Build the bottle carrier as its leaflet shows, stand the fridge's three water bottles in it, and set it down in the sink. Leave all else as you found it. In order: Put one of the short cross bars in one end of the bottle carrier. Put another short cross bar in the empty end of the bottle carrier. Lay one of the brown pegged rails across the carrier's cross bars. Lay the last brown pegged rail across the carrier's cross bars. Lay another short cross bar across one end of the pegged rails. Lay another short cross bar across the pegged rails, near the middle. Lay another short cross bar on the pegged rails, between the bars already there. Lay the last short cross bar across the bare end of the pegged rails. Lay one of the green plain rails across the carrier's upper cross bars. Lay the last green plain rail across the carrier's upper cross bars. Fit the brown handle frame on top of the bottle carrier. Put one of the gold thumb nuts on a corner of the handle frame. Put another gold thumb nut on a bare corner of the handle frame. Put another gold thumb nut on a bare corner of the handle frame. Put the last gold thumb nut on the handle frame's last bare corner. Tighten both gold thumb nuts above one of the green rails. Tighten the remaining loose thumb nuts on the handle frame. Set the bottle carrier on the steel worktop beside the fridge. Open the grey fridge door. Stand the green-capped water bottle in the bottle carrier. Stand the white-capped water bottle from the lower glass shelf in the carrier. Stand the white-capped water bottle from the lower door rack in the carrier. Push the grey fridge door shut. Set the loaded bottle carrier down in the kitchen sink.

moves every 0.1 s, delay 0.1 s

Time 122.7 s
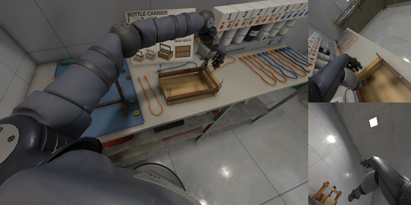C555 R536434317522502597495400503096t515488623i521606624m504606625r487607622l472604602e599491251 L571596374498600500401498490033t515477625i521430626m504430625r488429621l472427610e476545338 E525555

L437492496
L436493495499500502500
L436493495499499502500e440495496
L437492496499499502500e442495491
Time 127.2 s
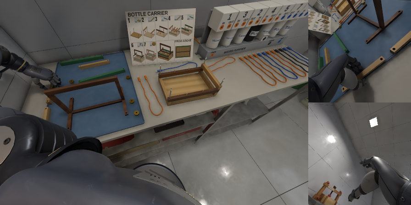C555 R536434317523502597495400503096t515488623i521606624m504606625r487607622l472604602e599491250 L360624359482598496404481479033t515477625i521430626m504430625r488429621l472427610e377553291 E525555

hold
hold
Lt500493500i500505500m500503501r500504500l500503500
Lt500492500i500506500m500504501r500505500l500504500
Lt500493499i500506499m500505500l500505500
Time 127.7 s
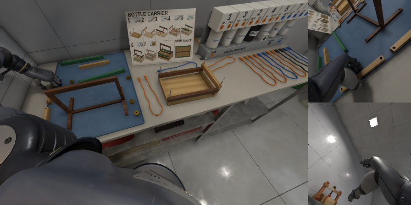C555 R536434317523502597495400503096t515488623i521606624m504606625r487607622l472604602e599491251 L359625359482598496404481478030t515476625i521431626m504430625r488430621l472428610e377553292 E525555

Lt500494500i500506500m500506500r500505500l500505500
Lt500495500i500505500m500506500r500505500l500506499
Lt500495500i500505500m500506500r500505500l500506499
Lt500499499i500500499m500506499r500505500l500506500
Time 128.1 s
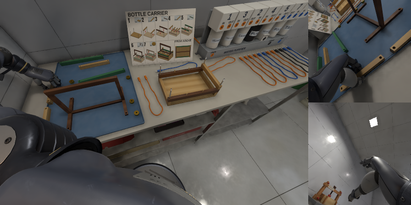C555 R536434317523502597495400503096t515488623i521606624m504606625r487607622l472604602e599491251 L359625359482598496404481478015t515468625i521438626m504438626r488437621l472435609e377553292 E525555

Lm500506499r500505500
Lt500492498i499504499m500501499r500507500l500506500
Lt501489497i499505499r500505500
Lt500490498r500501500
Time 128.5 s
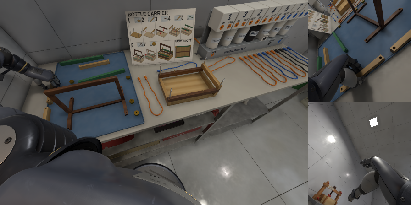C555 R536434317523502597495400503096t515488623i521606624m504606625r487607622l472604602e599491250 L359625359482598496404481478014t515469625i521439625m504441626r488443622l472441609e377553292 E525555

Li500504499m500501499r500502499
hold
hold
R500498500 L500499500
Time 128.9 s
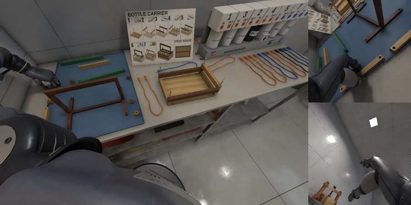C555 R536434317523502597495400503096t515488623i521606624m504606625r487607622l472604602e599491251 L359625359482598496404481479013t515468625i521439625m504440625r487443622l472444609e377553292 E525555

R500493500e500494501 L500494500e500494500
R500486500e500485501 L500486500e500486500
R500479499e500479500 L500478500e500479499
R501474498e499477500 L500473499e499478498
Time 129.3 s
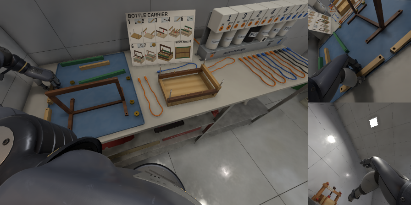C555 R536434317523502597495400503096t515488623i521606624m504606625r487607622l472604602e599491250 L359625359482598496404481479013t515467625i521439626m504440625r487444622l472444609e378553292 E525555

R501472499e498477500 L501472499e499478498
R500476500e499478500 L501475500e499479499
R500479500e500479500 L500479500e500479500
R500480500e501479500 L500480500e500479501
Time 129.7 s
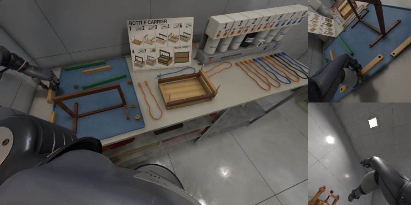C555 R536432317523502597495400503096t515488623i521606624m504606625r487607622l472604602e598490251 L360624359482598496404481479013t515467625i521439626m504440625r487444622l472444609e377553292 E525555

R501479499e501479500 L500479500e500478500
R501480499e500479500 L500479500e500478500
R500480499e500479500 L500479499e500479500
R500479500e500479500 L500479500e500479500
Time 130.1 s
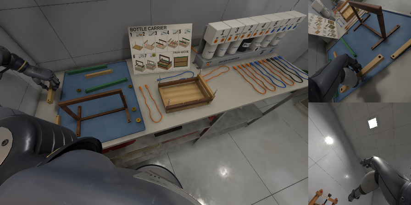C555 R536433317523502597495400503096t515488623i521606624m504606625r487607622l472604602e598490251 L359624359482598496404481478013t515467625i521439626m504440625r487444622l472444609e377553292 E525555

R500482500e501480500 L501482500e500479501
R500489500e502485500 L501489500e501483502
Lt500492498i500506498m500500501r501503499
hold
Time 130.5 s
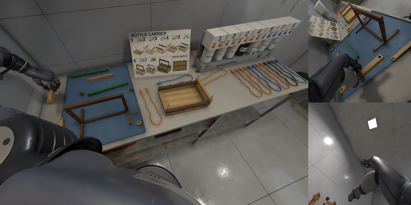C555 R536434317522502597495400503096t515488623i521606624m504606625r487607622l472604602e599491251 L360625359482598496404481479013t515467625i521439626m504440625r487444622l472444609e377553292 E525555

hold
Lt499493498i500505499m500502499
R500499499
L501495500
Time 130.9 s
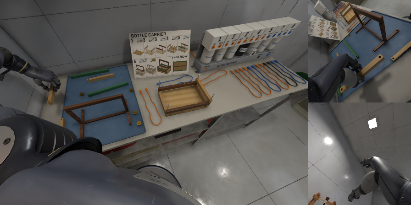C555 R536434317523502597495400503096t515488623i521606624m504606625r487607622l472604602e599491251 L360626359482598496404481479013t515468625i521439625m504440626r488444622l472444609e377553292 E525555

L502487500
L511479500
L531475500
L549476501
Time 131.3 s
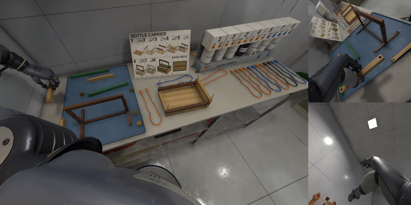C555 R536434317523502597495400503096t515488623i521606624m504606625r487607622l472604602e599491250 L361621359482598496404481478013t515468625i521440626m504441625r488444622l472444609e376553289 E525555

L559480501
L563484501500501499500
L565485501
L565486502
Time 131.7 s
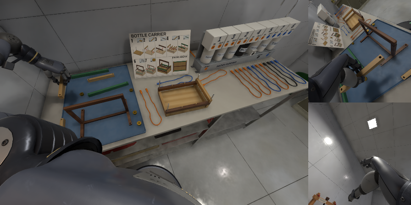C555 R536434317523502597495400503096t515488623i521606624m504606625r487607622l472604602e599491251 L384612359482598496404481479013t515468625i521440626m504441625r488444622l472444609e374553283 E525555

L564486502500501498500e503500507
L565486501e504500512
L565486501e506498517
L565488501500500499500
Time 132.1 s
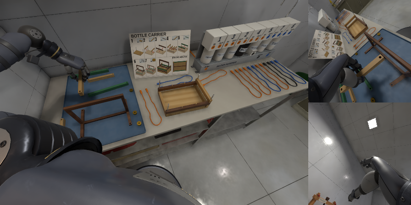C555 R536434317523502597495400503096t515488623i521606624m504606625r487607622l472604602e599491251 L412607360483598497404483480013t515468625i521440626m504441625r488444622l472444609e375553285 E525555

L565490502
L565493502500501498500
L565497501m501500500
L565502501
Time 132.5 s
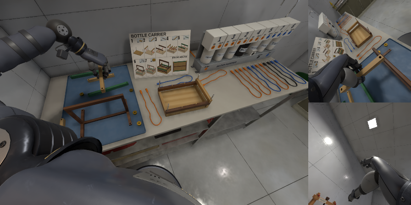C555 R536434317523502597495400503096t515488623i521606624m504606625r487607622l472604602e599491251 L440602361484599497403484481013t515468625i521440626m504441625r488444622l472444609e379551296 E525555

L565505501
L565509502501501499500e530491538
L564513502501501498500
L563515502
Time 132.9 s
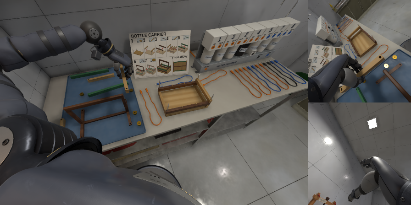C555 R536434317523502597495400503096t515488623i521606624m504606625r487607622l472604602e599491251 L467605362485599497403484482013t515468625i521440626m505440626r488444622l472444609e390548312 E525555

L563517501
L563517501500501499500
L563518502e547501531
L563518502501501498500e551502528
